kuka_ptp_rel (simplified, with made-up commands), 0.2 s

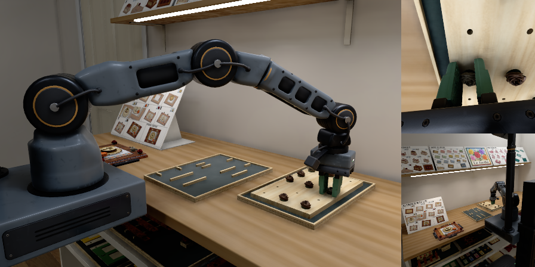R joints 30 70 49 0 61 -40, 596 -310 835, 1 0 -100, -17 99 0, 20. Torso joints 518. Base. Camera -180 -663 1165, 66 71 -22, 73 -68 -1

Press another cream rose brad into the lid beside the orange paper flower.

GRIP(13.8)
